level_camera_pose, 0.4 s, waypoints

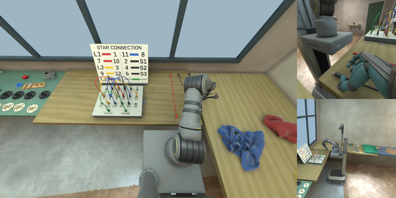R 331 642 286, 10 70 -70, -99 0 -15, 16, tips 14 19 90, 14 59 91, 5 36 62. Base. Head 0 57. Camera 664, 0 84 54, 100 0 0
R583660321510570430401500485016t500500500i500500500m500500500 B500500500 E500500

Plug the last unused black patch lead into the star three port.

R585663320511571430401500485016 E499500
